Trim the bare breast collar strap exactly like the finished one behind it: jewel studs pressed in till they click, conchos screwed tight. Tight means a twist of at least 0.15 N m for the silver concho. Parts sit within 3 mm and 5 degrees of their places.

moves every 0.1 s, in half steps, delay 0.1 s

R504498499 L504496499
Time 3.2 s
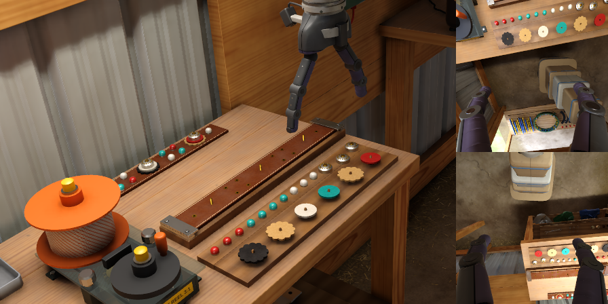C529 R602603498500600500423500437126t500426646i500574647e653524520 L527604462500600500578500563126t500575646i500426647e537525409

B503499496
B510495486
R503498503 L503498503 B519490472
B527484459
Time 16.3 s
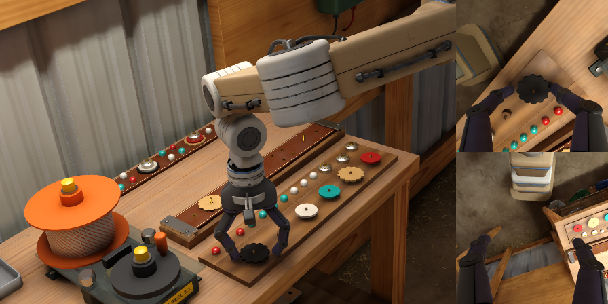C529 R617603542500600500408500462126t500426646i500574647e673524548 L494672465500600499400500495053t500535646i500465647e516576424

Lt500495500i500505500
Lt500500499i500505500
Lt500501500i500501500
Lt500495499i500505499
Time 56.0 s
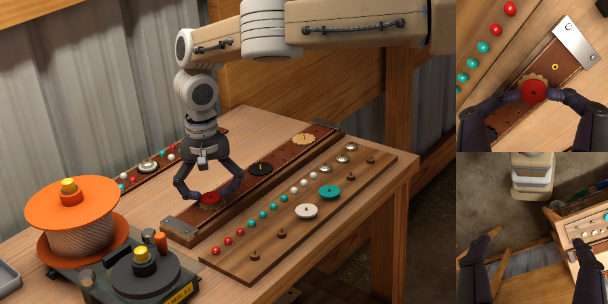C529 R617603542500600500408500462126t500426646i500574647e673524548 L474669505500600500400500495035t500528630i500477630e510575471

L503504497
hold
L504498499
hold
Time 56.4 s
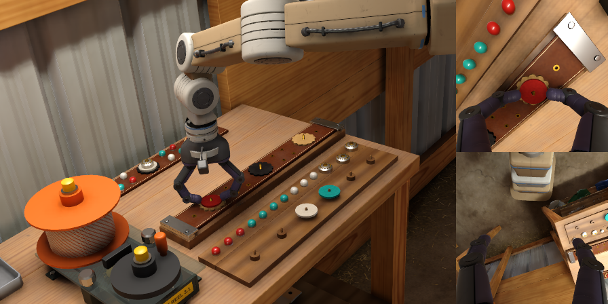C529 R617603542500600500408500462126t500426646i500574647e673524548 L474671505500600500400500495035t500528630i500477630e510576471

hold
hold
Lt500498499i500503499
Lt500499500i500501500
Lt500502500i500498500
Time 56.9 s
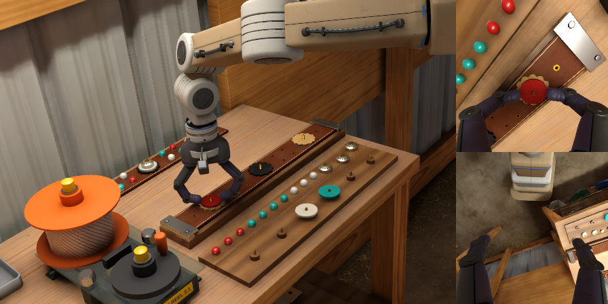C529 R617603542500600500408500462126t500426646i500574647e673524548 L474671505500600500400500495035t500528630i500477630e510576471

Lt500505500i500495500
Lt500507501i500491500
Lt500503500
hold
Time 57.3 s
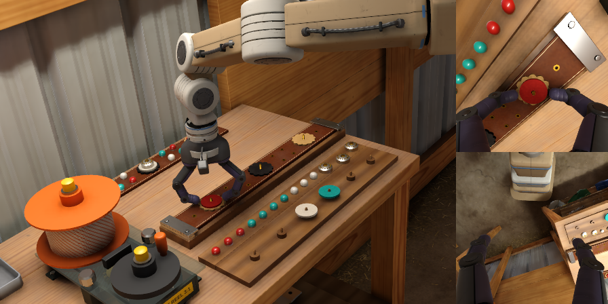C529 R617603542500600500408500462126t500426646i500574647e673524548 L474671505500600500400500495048t500534631i500470631e510576471

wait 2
L504494499
L504490499
L504484499
L507476496t500501502i500499502
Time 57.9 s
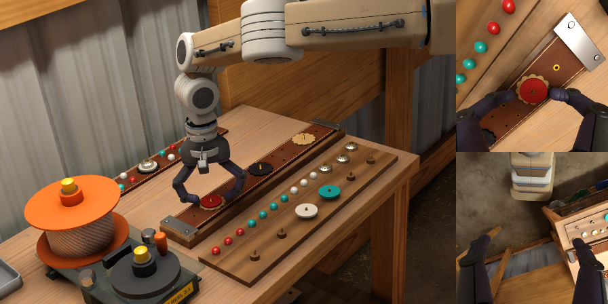C529 R617603542500600500408500462126t500426646i500574647e673524548 L474670505500600500400500495049t500533630i500468631e510575471

L513470493
L527476491i500499502
L549486488
L572494483
